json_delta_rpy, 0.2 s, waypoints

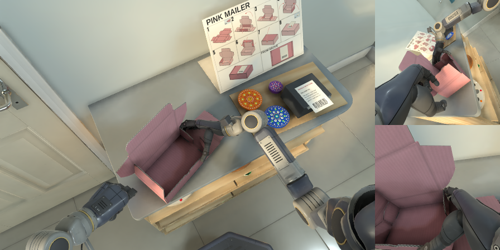R 510 -53 44, -20 79 -58, 98 16 -11, 96, tips 25 -25 115, 22 129 111, 3 131 115, -12 122 112, -28 117 93. L 406 196 153, 22 -17 -96, -32 92 -24, 23, tips 15 -20 124, 15 -73 125, 6 -43 74, -10 -40 67, -21 -39 59. Base. Camera 166 83 915, 43 -17 -89, -46 -88 -6

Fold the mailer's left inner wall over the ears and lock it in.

{"right": {"position": {"x": -0.8, "y": 1.5, "z": -2.8}, "rotation": {"roll": 0.1, "pitch": -0.5, "yaw": 0.1}, "thumb": {"thumb_x": -3.7, "thumb_y": 3.9, "thumb_z": 2.0}, "index": {"index_x": -0.4, "index_y": -6.1, "index_z": 4.0}, "middle": {"middle_x": 0.0, "middle_y": 0.7, "middle_z": -0.7}, "ring": {"ring_x": 0.1, "ring_y": -0.2, "ring_z": 0.1}, "little": {"little_x": -0.1, "little_y": 0.9, "little_z": -0.9}}, "left": {"position": {"x": 1.9, "y": -5.6, "z": -6.0}, "thumb": {"thumb_x": -0.1, "thumb_y": -0.3, "thumb_z": 0.0}, "index": {"index_x": 0.1, "index_y": 0.1, "index_z": -0.2}, "middle": {"middle_x": -0.1, "middle_y": -0.8, "middle_z": 0.1}, "ring": {"ring_x": -0.1, "ring_y": -0.8, "ring_z": -0.4}, "little": {"little_x": 1.1, "little_y": -0.1, "little_z": 0.4}}}
